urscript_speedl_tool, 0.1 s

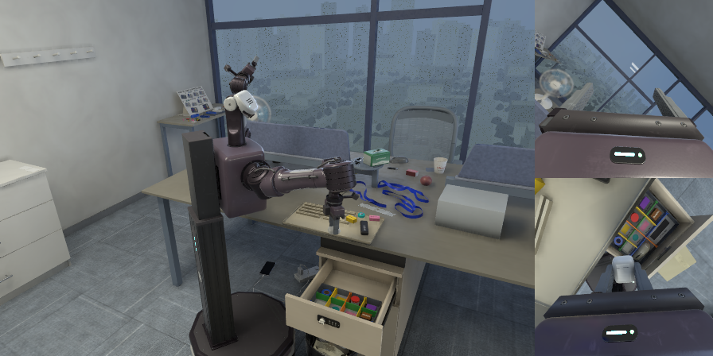R 240 802 1358, 0 100 0, 21 0 -98, 35. L -100 180 1939, 21 -30 93, 66 -65 -36, 110. Base. Camera 1179, -2 38 93, 100 5 0

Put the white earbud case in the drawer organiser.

speedl(in_tool([-0.087, 0.079, 0.184, -0.06, 0.02, 0.67]), a=5) # right
rq_move(182) # right
speedl(in_tool([0.000, 0.000, 0.000, 0.00, 0.00, 0.00]), a=5) # left
rq_move(0) # left
set_base([0.000, 0.000, 0.00])
